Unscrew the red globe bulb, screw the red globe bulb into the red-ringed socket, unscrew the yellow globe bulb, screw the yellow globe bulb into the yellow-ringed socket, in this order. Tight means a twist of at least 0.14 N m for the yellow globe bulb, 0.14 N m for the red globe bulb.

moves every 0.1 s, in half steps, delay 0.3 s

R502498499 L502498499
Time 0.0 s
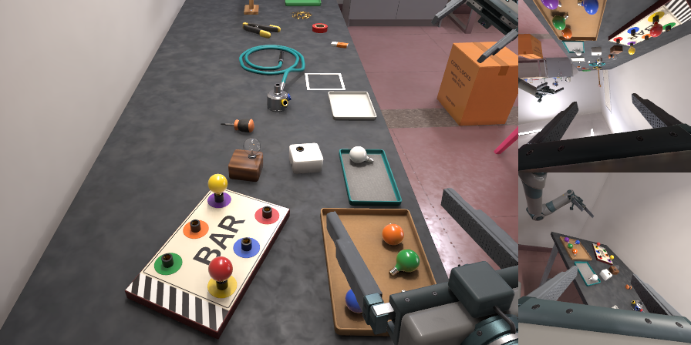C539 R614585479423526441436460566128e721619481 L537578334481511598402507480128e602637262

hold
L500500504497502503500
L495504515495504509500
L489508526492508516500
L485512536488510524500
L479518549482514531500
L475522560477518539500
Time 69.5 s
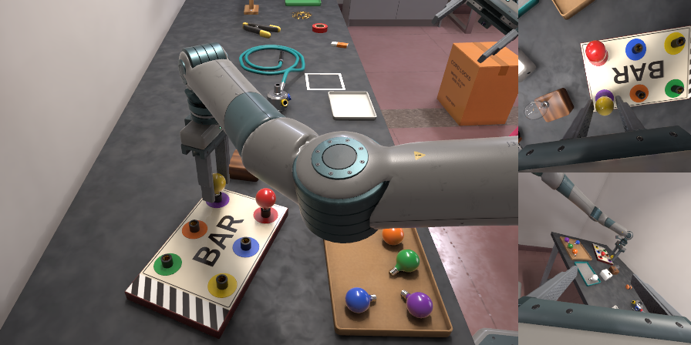C539 R614585479423526441436460566128e721619481 L477635407500600500450500413052e524571335

L502496499500644500500
L502496499500644500500
L502498499500646500500
L502498499500646500500
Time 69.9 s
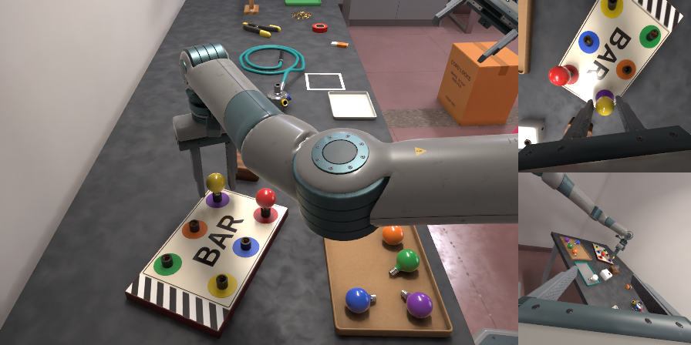C539 R614585479423526441436460566128e721619481 L478635407500600500403500477052e524570335

L502498499500644500500
L503498497500644500500
L504496499500644500500
L502496499500646500500
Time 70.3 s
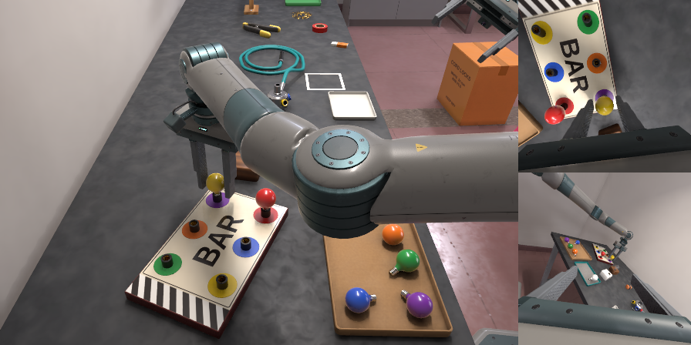C539 R614585479423526441436460566128e721619481 L478635407500600500416500555052e524569334

L502496499500646500500
L502498499498636501500
L502498499498618501500
L502496499500590500500
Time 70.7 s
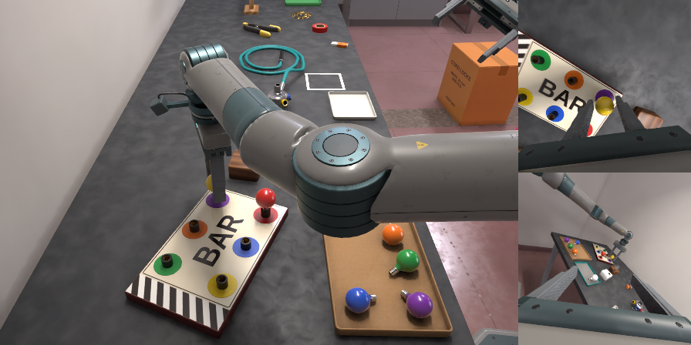C539 R614585479423526441436460566128e721619481 L478635407500600500482500598052e523568334

L504496499500558500500
L504498499500532500500
hold
hold
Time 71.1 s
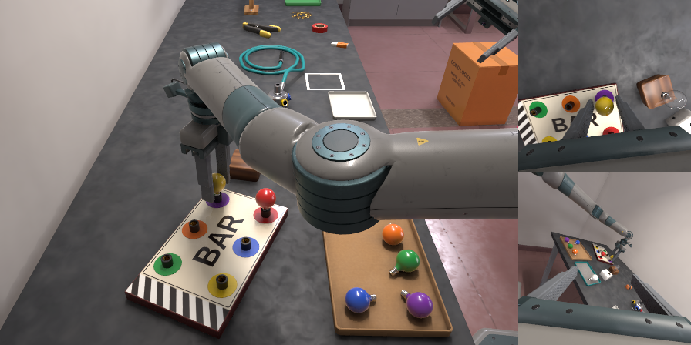C539 R614585479423526441436460566128e721619481 L477635407500600500548500587052e523567334

hold
L502496499500500500479
hold
hold
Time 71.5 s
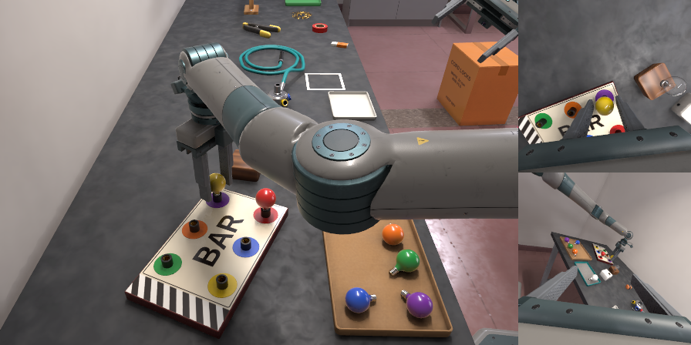C539 R614585479423526441436460566128e721619481 L478635407500600500560500580052e523567334

hold
L502496499500486500500
L502496499500462500504
L502496499500428500500
L504496499500396500500
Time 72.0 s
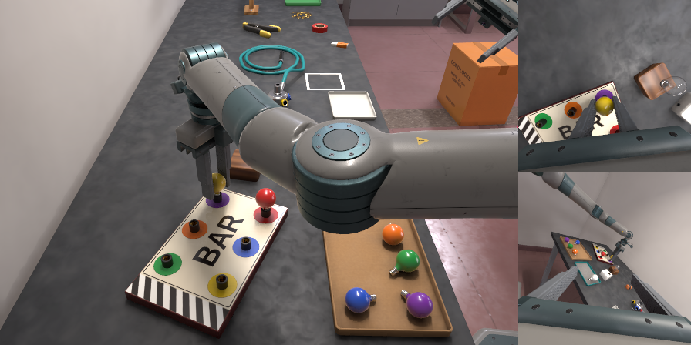C539 R614585479423526441436460566128e721619481 L478635407500600500560500580038e523567334

L504496499500374500500
L504496499500362500500
L504496499500356500500
L504496499500354500500
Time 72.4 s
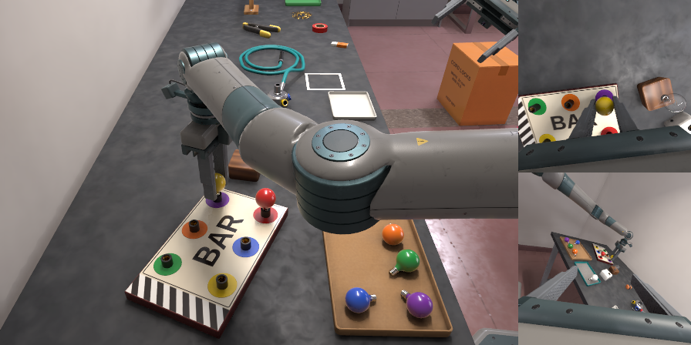C539 R614585479423526441436460566128e721619481 L477635407500600500531500595038e523567334

L504496499500354500500
L504496499500354500500
L502496499500354500500
L502496499500354500500
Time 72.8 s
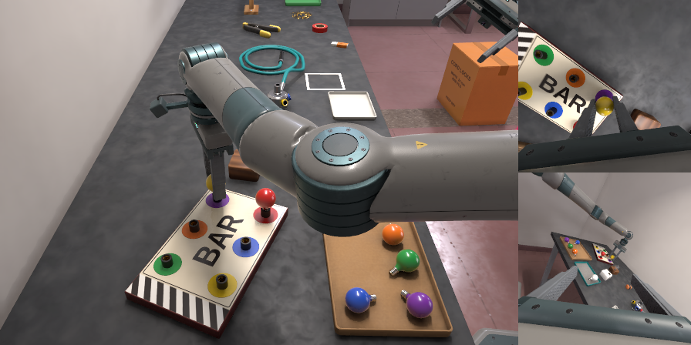C539 R614585479423526441436460566128e721619481 L477635407500600500455500589038e523568334

L502496499500352500500
L502496499500352500500
L502496499500352500500
L504496499500354500500
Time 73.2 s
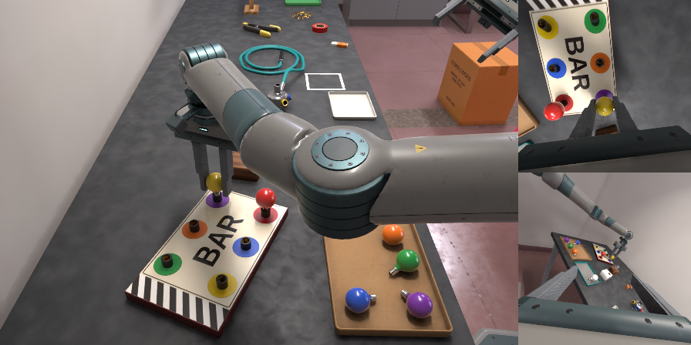C539 R614585479423526441436460566128e721619481 L477635407500600500404500528038e524569335

L504496499500354500500
L504496499500354500500
L504496499500354500500
L504496499500354500500
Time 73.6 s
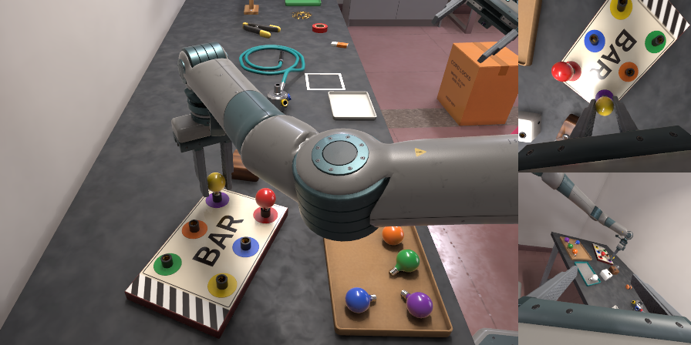C539 R614585479423526441436460566128e721619481 L477635407500600500414500449038e524570335

L502496499500354500500
L503496501500352500500
L503496501500352500500
L504496500500352500500
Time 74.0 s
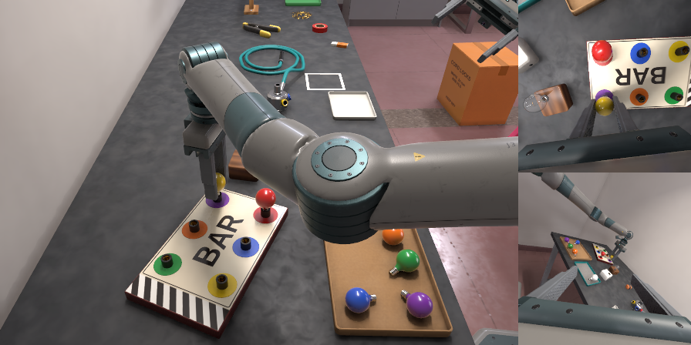C539 R614585479423526441436460566128e721619481 L478635407500600500478500402038e524572335

L504496500500354500500
L504494499500354500500
L502494499500364500500
L502496499500384500500
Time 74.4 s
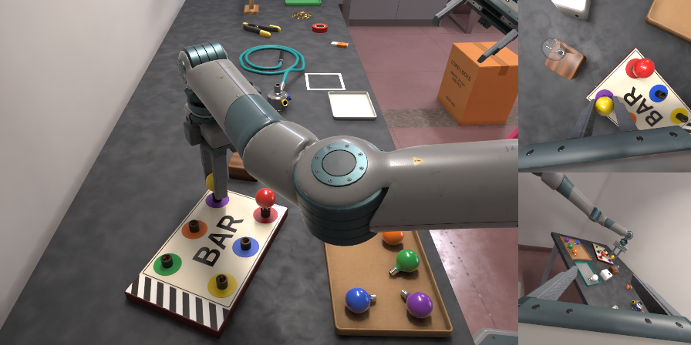C539 R614585479423526441436460566128e721619481 L477635407500600500557500418038e524573335

L502496499500416500500
L504496499500450500500
hold
hold
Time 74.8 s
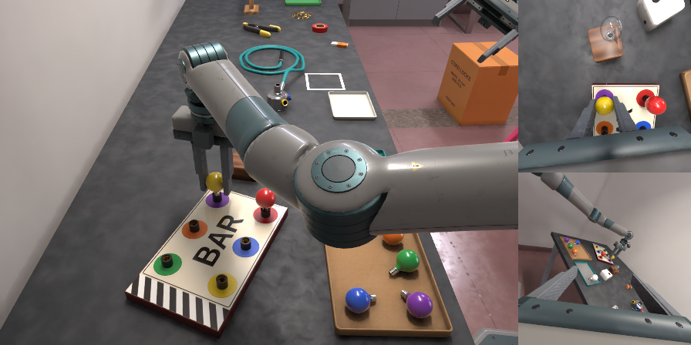C539 R614585479423526441436460566128e721619481 L477635407500600500598500480038e525575336

hold
hold
L504496499500500500514
hold
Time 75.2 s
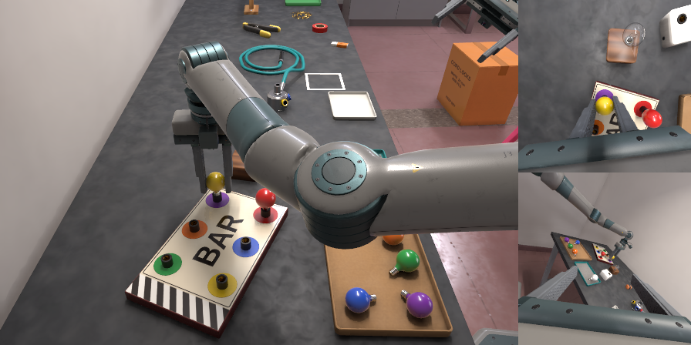C539 R614585479423526441436460566128e721619481 L477635407500600500600500502038e525575336

hold
L502496499
L502496499500504500500
L502498499500526500500
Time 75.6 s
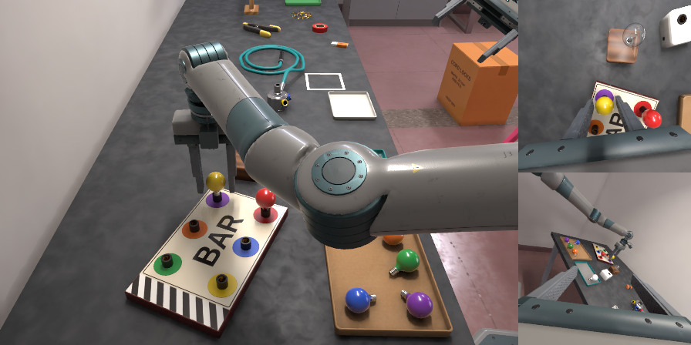C539 R614585479423526441436460566128e721619481 L478635407500600500600500502052e525575336

L502498499500552500500
L502498499500588500500
L502496499500614500500
L502496499500632500500
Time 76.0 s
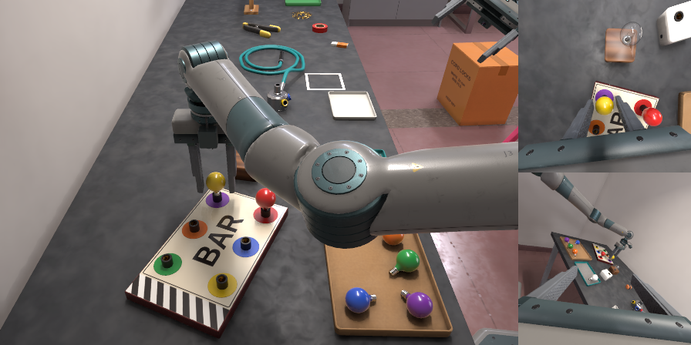C539 R614585479423526441436460566128e721619481 L478635407500600500600500495052e525575336

L502496499501640502500
L504498499501644502500
L504498499500646500500
L504498499500646500500
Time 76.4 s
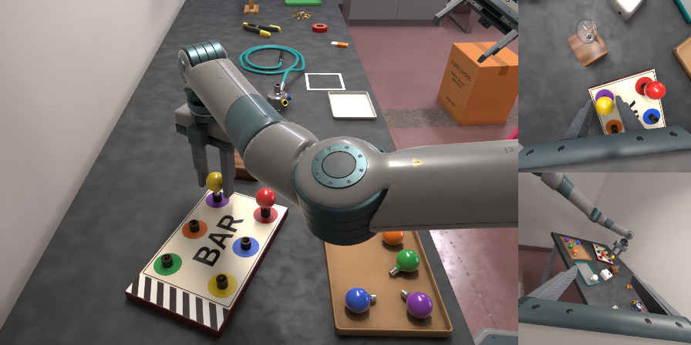C539 R614585479423526441436460566128e721619481 L477635407500600500578500437052e525574336

L503496501500644500500
L503496501500644500500
L502496499500644500500
L502496499500644500500
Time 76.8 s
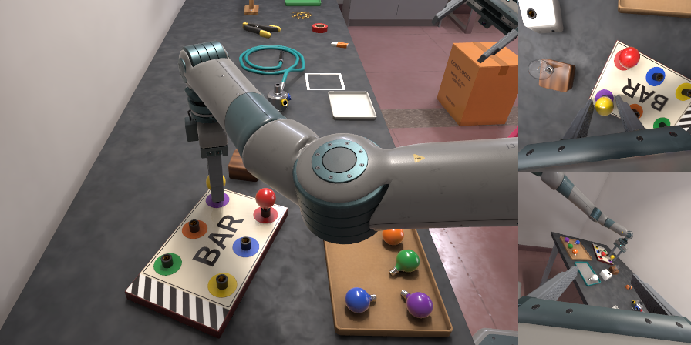C539 R614585479423526441436460566128e721619481 L478635407500600500508500400052e524572335

L504498499500644500500
L504498499500646500500
L502498499500646500500
L502496499500646500500
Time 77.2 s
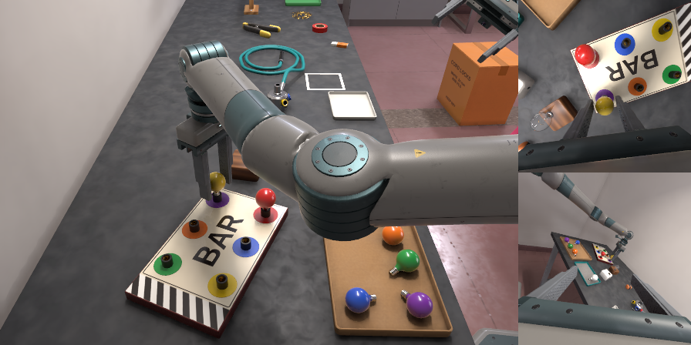C539 R614585479423526441436460566128e721619481 L478635407500600500434499425052e524571335

L502496499500644500500
L502496499500644500500
L504498499499644498500
L502498499499644498500
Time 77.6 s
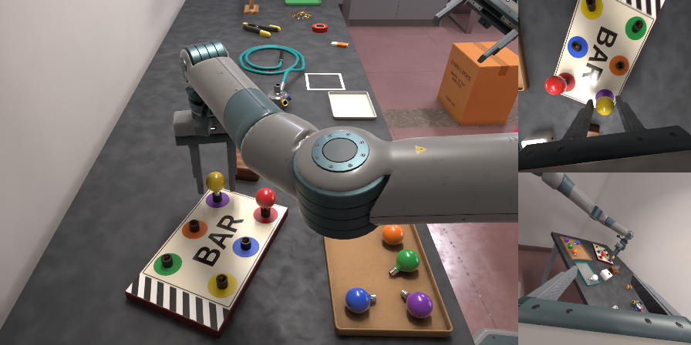C539 R614585479423526441436460566128e721619481 L478635407499600500400499497052e524570335

L502498499500644500500
L502498499500646500500
L504496499500646500500
L504496499500646500500
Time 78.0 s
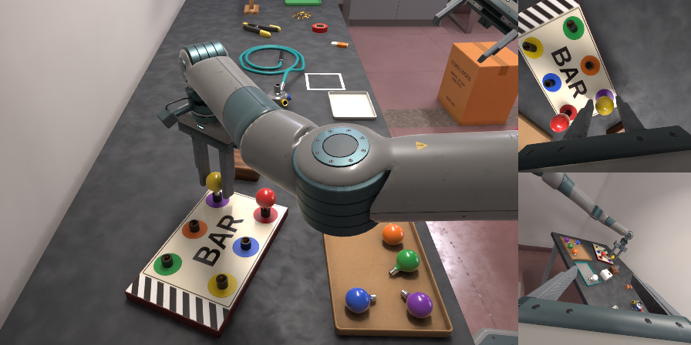C539 R614585479423526441436460566128e721619481 L478635407500600500429500570052e523568335

L504496499500642500500
L502498499500626500500
L502498499500606500500
L502498499500574500500
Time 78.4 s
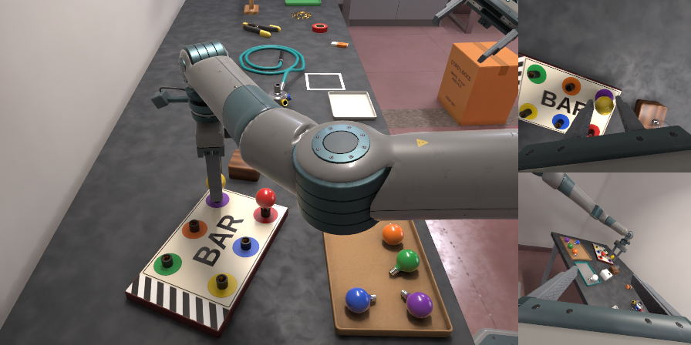C539 R614585479423526441436460566128e721619481 L478635407500600500502500600052e523567334

L502496499500544500500
L502496499500522500500
hold
L504498499
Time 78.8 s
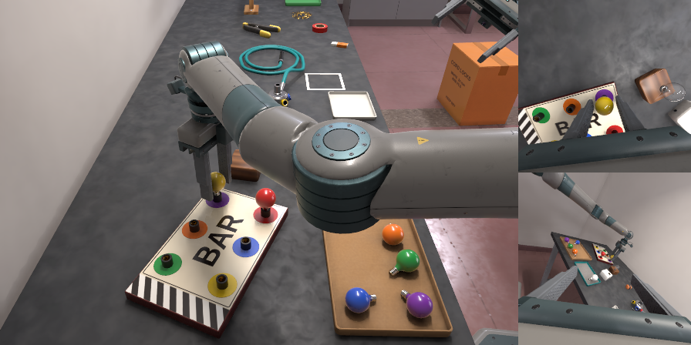C539 R614585479423526441436460566128e721619481 L478635407500600500555500583052e523567334

L504498499500500500479
hold
hold
hold
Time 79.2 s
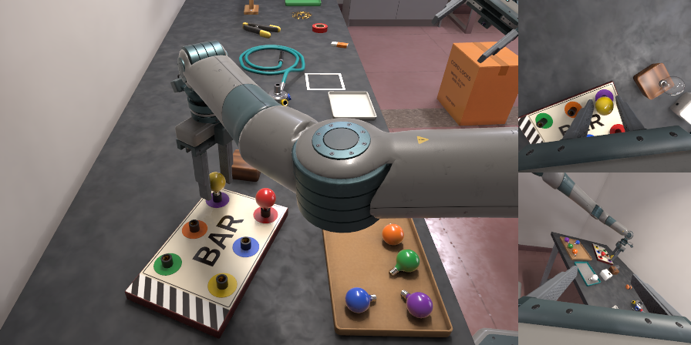C539 R614585479423526441436460566128e721619481 L478635407500600500561500580050e523567335

L502498499500496500500
L502498499500476500504
L502498499500450500500
L502496499500416500500
L502496499500390500500
L502496499500372500500
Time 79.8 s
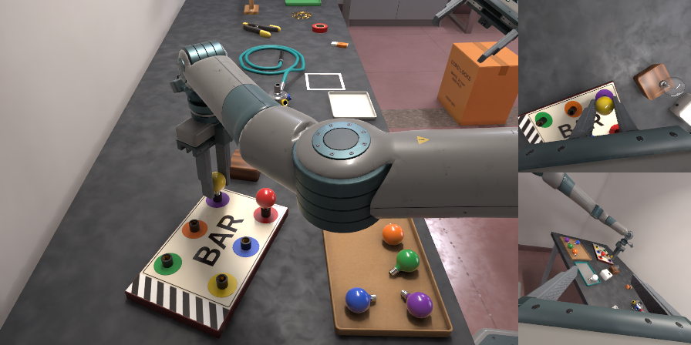C539 R614585479423526441436460566128e721619481 L478635407500600500558500582038e523567335

L504496499498364501500
L504496499498362501500
L504496499500362500500
L504496499500362500500
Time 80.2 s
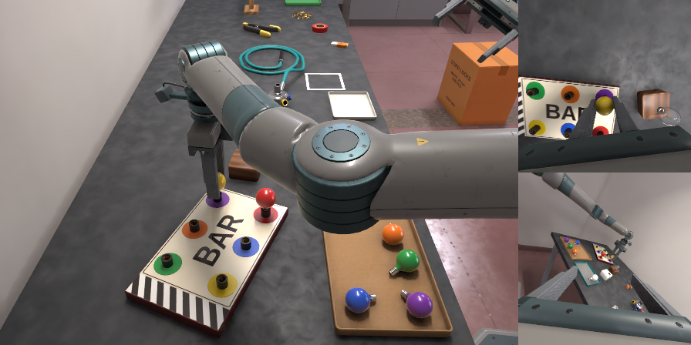C539 R614585479423526441436460566128e721619481 L478635407500600500507500600038e523567335

L504496499500360500500
L504496499500360500500
L504496499500360500500
L502496499500360500500
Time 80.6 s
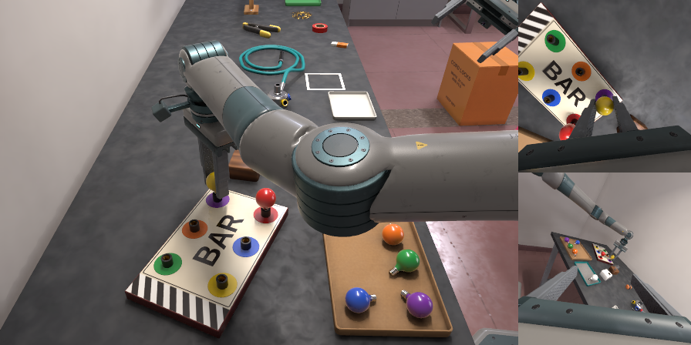C539 R614585479423526441436460566128e721619481 L478635407500600500436500577038e523568334

L502496499500360500500
L502496499500360500500
L502496499500362500500
L502496499500362500500
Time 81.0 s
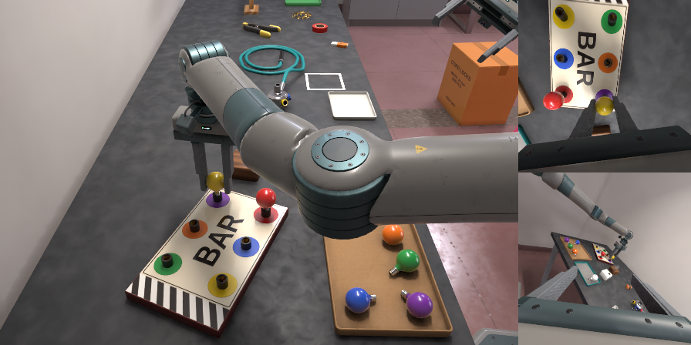C539 R614585479423526441436460566128e721619481 L478634407500600500400500509038e524569335

L504496499500362500500
L504496499500360500500
L504496499500360500500
L504496499500360500500
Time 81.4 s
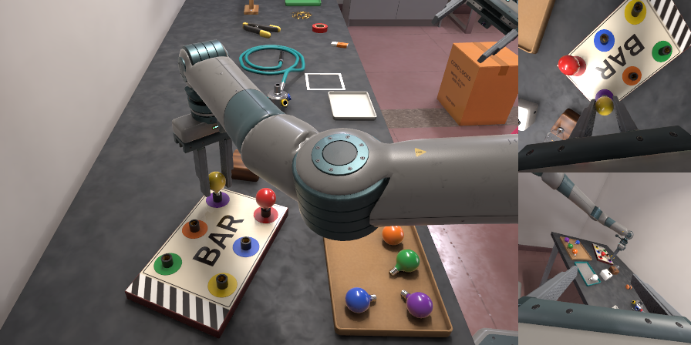C539 R614585479423526441436460566128e721619481 L478634407500600500423500436038e524570335

L504496499500364500500
L504496499500380500500
L502496499500402500500
L502496499500438500500
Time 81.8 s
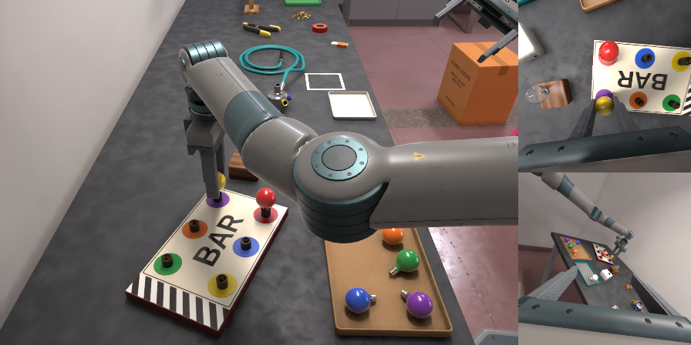C539 R614585479423526441436460566128e721619481 L478634407500600500490500400038e524572335

hold
hold
L504496499500496500500
hold
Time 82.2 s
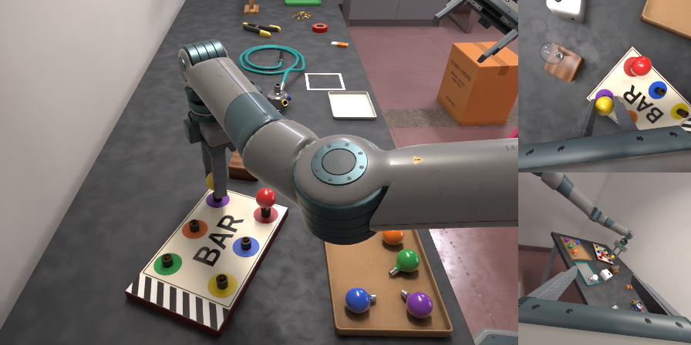C539 R614585479423526441436460566128e721619481 L478634407500600500547500411038e524573335

hold
hold
L504496499500500500523
hold
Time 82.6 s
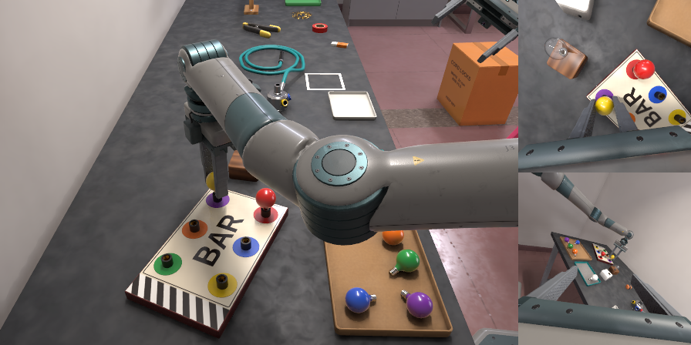C539 R614585479423526441436460566128e721619481 L478634407500600500551500414038e524573335

hold
hold
L503498501500510500500
L503498501501532497500
L504498500502560495500
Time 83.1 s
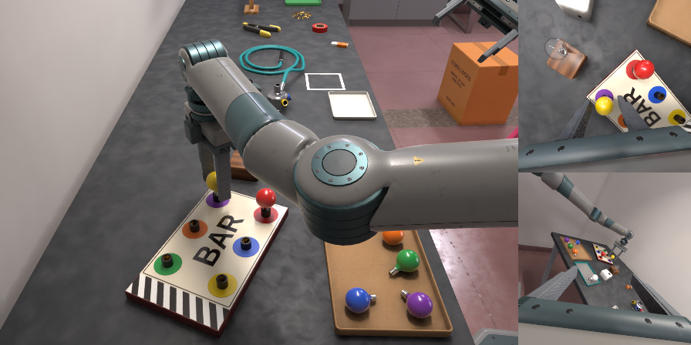C539 R614585479423526441436460566128e721619481 L478634407500600500551500414061e524573335

L504498499503590490500
L506496498503608486500
L504496499500620485500
L506496498498624486500
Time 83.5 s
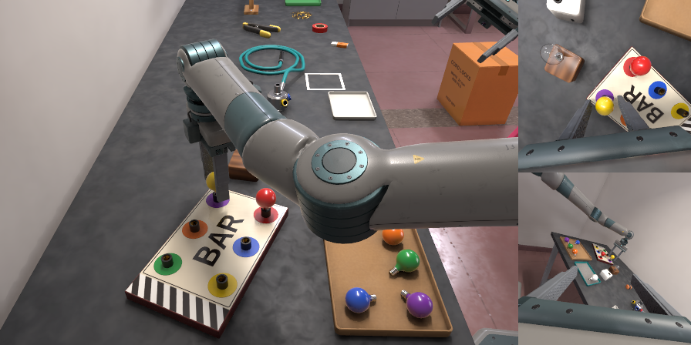C539 R614585479423526441436460566128e721619481 L478634407501600500538500408061e524573336

L505496496495626487500
L504496494493626488500
L504496494490626487500
L501496493487626490500
